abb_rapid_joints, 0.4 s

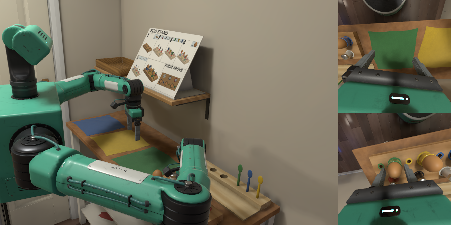R joints 89 49 -98 112 -94 82 -130, 536 -223 83, 0 0 -100, -22 98 0, 54. L joints 87 51 -80 125 93 -97 75, 460 199 178, 0 0 -100, 0 100 0, 110. Torso joints 590. Base. Camera 116 -977 741, 38 86 -35, 92 -39 3
T_ROB_R: MoveAbsJ [89.3,49.2,-97.9,111.8,-93.8,82.1,-129.7], vmax, fine, tool0;
T_ROB_R: g_MoveTo 53.9;
T_ROB_L: MoveAbsJ [87.0,50.7,-79.9,125.1,92.9,-97.4,74.5], vmax, fine, tool0;
T_ROB_L: g_MoveTo 110.0;
Set_torso [590.1];
Set_base [0.0,0.0,0.0];

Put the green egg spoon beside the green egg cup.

T_ROB_R: MoveAbsJ [92.5,49.5,-96.9,112.3,-90.6,84.6,-129.8], vmax, fine, tool0;
T_ROB_L: MoveAbsJ [86.8,50.7,-80.1,125.2,92.6,-97.3,74.5], vmax, fine, tool0;
Set_torso [592.2];
